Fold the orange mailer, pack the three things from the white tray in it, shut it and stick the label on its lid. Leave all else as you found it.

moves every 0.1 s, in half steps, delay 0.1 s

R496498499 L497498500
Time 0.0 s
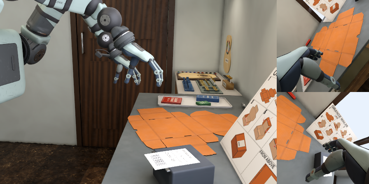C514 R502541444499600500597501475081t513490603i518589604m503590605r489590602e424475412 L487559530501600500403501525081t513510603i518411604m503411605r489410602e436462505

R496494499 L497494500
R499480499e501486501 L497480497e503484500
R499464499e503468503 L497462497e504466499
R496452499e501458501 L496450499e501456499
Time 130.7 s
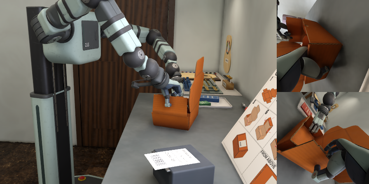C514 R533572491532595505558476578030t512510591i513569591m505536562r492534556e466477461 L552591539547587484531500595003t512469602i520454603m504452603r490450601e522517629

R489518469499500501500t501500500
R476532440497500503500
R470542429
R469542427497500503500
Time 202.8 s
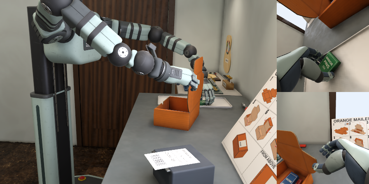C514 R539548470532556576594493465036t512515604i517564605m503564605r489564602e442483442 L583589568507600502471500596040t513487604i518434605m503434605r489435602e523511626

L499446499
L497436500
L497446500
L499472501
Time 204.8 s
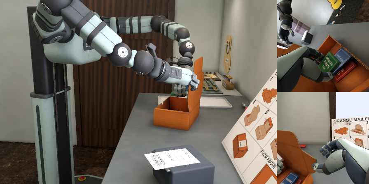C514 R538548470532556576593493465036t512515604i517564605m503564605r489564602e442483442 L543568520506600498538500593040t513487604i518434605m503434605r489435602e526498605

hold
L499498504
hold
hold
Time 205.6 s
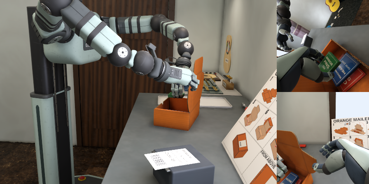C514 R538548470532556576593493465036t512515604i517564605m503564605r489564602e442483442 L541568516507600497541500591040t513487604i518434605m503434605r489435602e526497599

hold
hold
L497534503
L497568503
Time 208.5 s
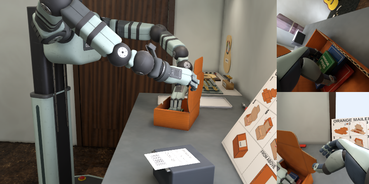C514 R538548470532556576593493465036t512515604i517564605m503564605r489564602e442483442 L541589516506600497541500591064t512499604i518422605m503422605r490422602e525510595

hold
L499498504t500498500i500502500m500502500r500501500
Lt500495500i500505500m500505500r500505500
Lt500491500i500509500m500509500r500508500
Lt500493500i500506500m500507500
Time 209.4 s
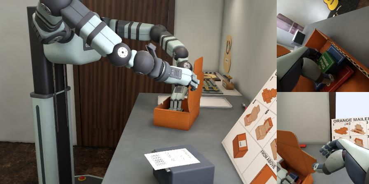C514 R538548470532556576593493465036t512515604i517564605m503564605r489564602e442483442 L541589516506600497541500591052t513493605i518428605m503427605r490429602e525510595

Lt500486499i500508500m500505500r500502500
Li499509500
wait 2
L503496500
L507494499
L507498499
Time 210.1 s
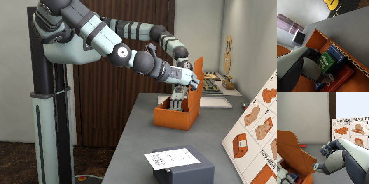C514 R538548470532556576593493465036t512515604i517564605m503564605r489564602e442483442 L541589516506600497541500591051t513492605i517429606m503428605r490429602e525510595

L506502500t500490499i500506499m500503499
Lt500497500i500502500m500501500r500501500
Lt500501500i500499500m500499500r500499500
L499498501
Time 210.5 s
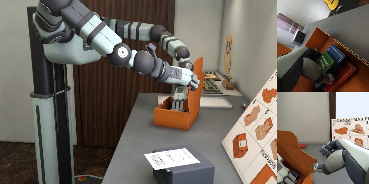C514 R538548470532556576593493465036t512515604i517564605m503564605r489564602e442483442 L543589515506600497541500591053t513493604i517428605m503428605r490428603e525510593

Li500499500m500499500r500498500
Lt500501500i500499500m500499500
Lt500503500i500497500m500497500r500496500
Lt500504500i500496500m500496500r500496500
Li500497500
Li500499500
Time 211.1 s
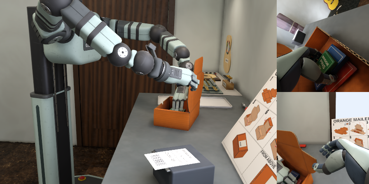C514 R538548470532556576593493465036t512515604i517564605m503564605r489564602e442483442 L543589515506600497541500591060t513497605i517424605m503424605r489424603e525510593

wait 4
L499498504
hold
hold
hold
R501498501497504497500 L497470503
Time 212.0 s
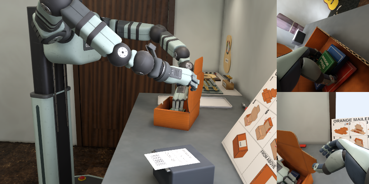C514 R538548470532556576593493465036t512515604i517564605m503564605r489564602e442483442 L543589515506600497541500591062t513498605i517423605m503423605r489423603e525510593

R503496500496506496500 L499440501
R501496501496504496500 L500422503
R500498503499502499500 L500422508t500498500i500501500m500502500r500501500
L508436534496498493500t500495500i500504500m500505500r500504500e506466547
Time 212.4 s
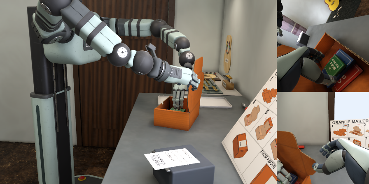C514 R539548469536557574592490463036t512515604i517564605m503564605r489564602e442483442 L543576515507600497541500591062t513498605i517423605m503423605r489423603e525503596

L520456564493498484500t500491500i500508500m500508500r500508500e506480578
L527478585490498479500t500489500i500510500m500510500r500510500e500494595
R499498504 L525500590489496477500t500494500
L523524578488496476500t500492499m500503499r500506500
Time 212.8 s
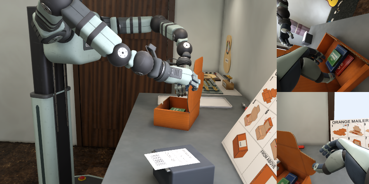C514 R539548470536557574592490463036t512515604i517564605m503564605r489564602e442483442 L549569532521597491539500592042t513488605i517433605m503433605r489433603e525498618

L516546560491498476500t500501500m500501500r500501500
L506564535492500480500t500498500i500504500m500504500r500503500
L500570511493500484500t500497500i500505500r500506500
L497570503495500486500i500505500m500505500
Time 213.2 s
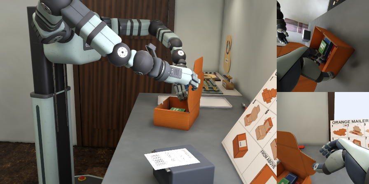C514 R539548469536557574592490462036t512515604i517564605m503564605r489564602e442483442 L551580540535593485538500592038t513486604i517436606m503436605r489435603e524503627

L496564501495500486500t500496500i500506500m500505500r500506500
L496538501t500496500m500505500
hold
L499500501m500501500
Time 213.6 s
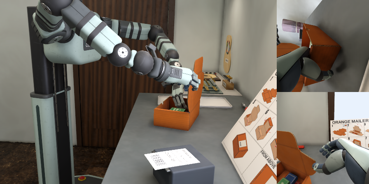C514 R539548469536557574592491462036t512515604i517564605m503564605r489564602e442483442 L551590540542589483538500592027t513482604i517442606m503442605r489442603e523511627

Lt500493499i500506499m500502499r500504500
Lt499500500i500502500m500502500r500502500
Lt499497500i500505500m500505500r500505500
Lt500497500i500504500r500506500
Lt500496500i500505500m500505500
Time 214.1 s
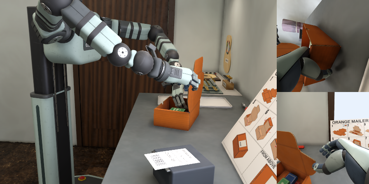C514 R539548469536557574592490462036t512515604i517564605m503564605r489564602e442483442 L551591540542589483538500592020t513478604i517446605m503445605r490445603e523511627

Lt500496500i500505500m500505500r500506499
Lt500497500i500499500m500505500r500501499
Lt500497500i500499500m500505500
Lt500496500i500498500m500505500
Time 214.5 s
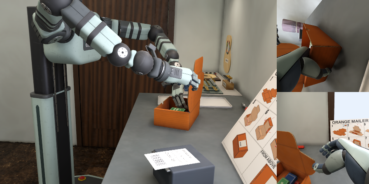C514 R539548469536557574592491462036t512515604i517564605m503564605r489564602e442483442 L551591539542589483538500592010t513474604i517451606m503451605r489451602e523511627

Lm501500500
Lt500494499i500504499m501503499
Lt502482493i500512496m501507496r500502499
Lt504472485i499518492m500511494r501504499
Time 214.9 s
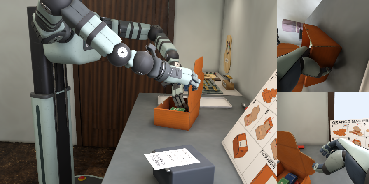C514 R539548469536557574592490462036t512515604i517564605m503564605r489564602e442483442 L551591540542589483538500592009t513472605i517450605m504451606r489450602e523511627

Lt504470484i499517492m500512494
Lt504470484i499517492m501513494
L499506501i501517492r500503499e499514499
L499516501
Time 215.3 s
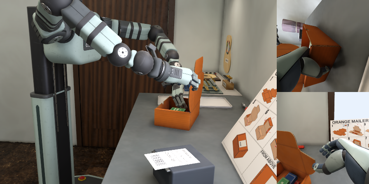C514 R539548469536557574592491462036t512515604i517564605m503564605r489564602e442483442 L551591540542589483538500592004t513469604i518453604m503453605r490452602e523511627

L497526503r500503499
L497534503
L499534504
Lm499510495
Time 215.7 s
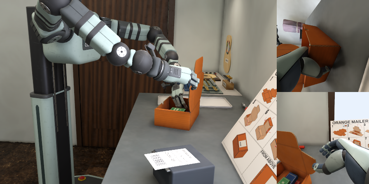C514 R539547470536557574592490462036t512515604i517564605m503564605r489564602e443483442 L551591539543588482538501592003t512470604i517455604m506454605r490453601e523513627

hold
hold
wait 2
R504500499
R506502497
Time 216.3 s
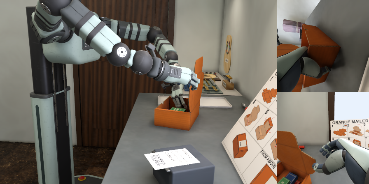C514 R539548470536557574592490462036t512515604i517564605m503564605r489564602e443483442 L551592539543588482538501592003t512470604i517455604m505454605r490453601e523513627

hold
hold
R507508510r500499500
R512518519t500503500i500496500m500496500r500496500
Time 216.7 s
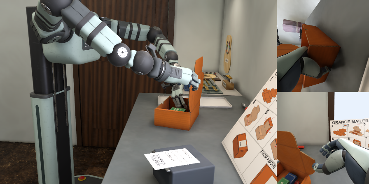C514 R540548469536557574592490462036t512515604i517564605m503564605r489564602e443483442 L551592539543588482538501592003t512471604i517455604m505454605r490453601e523513626

R515524521500502500500i500498500m500499500
R515524521t501510499i500495500m500498500r500495500
R514524523t500501500i500499500m500499500r500498500
R514524523501502501500t500503500i500496500m500495500r500496500
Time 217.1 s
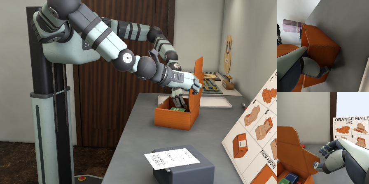C514 R542553474537557573592490462028t513521604i517560605m503562605r489559602e448486444 L551592539543588482538501592003t512470604i517455604m505454605r490453601e523513626

R515524521t500501501i500496500
R512522519i500495500m500495500r500495500
R508514511t500503500i500495500m500495500r500495500
R504504504t500504500i500495500m500495500r500495500
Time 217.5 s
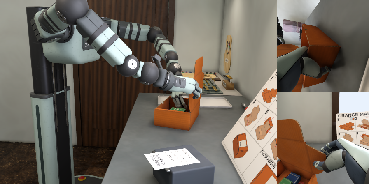C514 R545558479537557574592491461021t513522604i517555605m503557605r489555602e452489446 L551592539543588482538501592003t512470604i517455604m505454605r490453601e523513626

Rt500504500i500495500m500495500r500495500
Rt500504500i500495500m500495500r500495500
Rt500504500i500495500m500495500r500495500
Rt500504500i500495500m500495500r500495500
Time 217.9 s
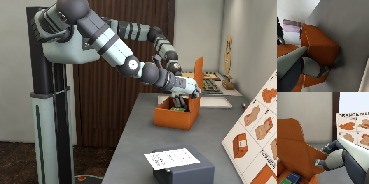C514 R545558479537557573592491461010t513527604i517549605m503550605r489548602e453489446 L551592539543588482538501592003t512470604i517455604m505454605r490453601e523513626

Rt500504500i500495500m500495500r500495500
Rt500504500i500494500m500495500r500495500
Rt500504500m500495500
R500502500500504500500t500504500i500499499
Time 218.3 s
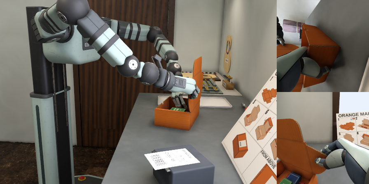C514 R545558479537557573592491461001t513531605i518545606m503545605r489543602e453489446 L551592539543588482538501592003t512470604i517455604m505454605r490453601e523513627

R499502501500516500500t500506498i500495498m500499499r500497500
R496502504503530500500t501515494i499490496m501497498r500496500
R494502506504536499500t503524488i499486493m501495496r501496498
R494502506504538499500t503526487r501495498
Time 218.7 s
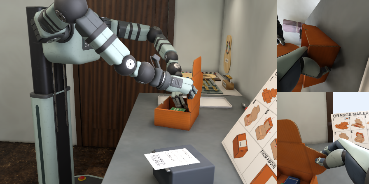C514 R544558479548556568584491447000t513531605i517541605m504543605r489541603e452488445 L551592539543588482538501592003t512470604i517455604m505454605r490453601e523513627

R494502506503538500500t503527487i499487494m500495498r501495497
R494502506503538500500t503526488r501496498
R494504508504538499500r501495498
R491504511504540499500t504526488r502494497
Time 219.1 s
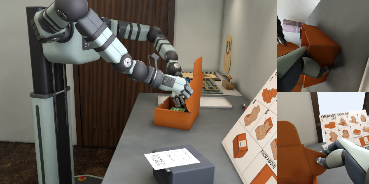C514 R543558480566554552566492425000t513531604i518541605m504542605r489542603e452487446 L551592539543588482538501592003t512471604i517455604m505455605r490453601e523513626

R491504514504540499500
R493506518503536500500e521530507
R494506520503532500500
R495506521504526499500 L499530504
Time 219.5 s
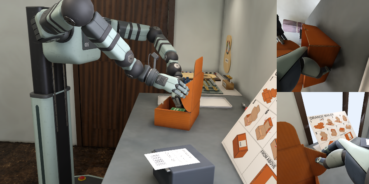C514 R541558482578553533542493410000t513532604i519542605m504542605r490542603e456490448 L551592539543588482538501592003t512471604i517455604m505454605r490453601e523513626

R497506523504524499500
R500504525503522500500
R501504524503518500500
R501504521503516500500i497484492r500497499
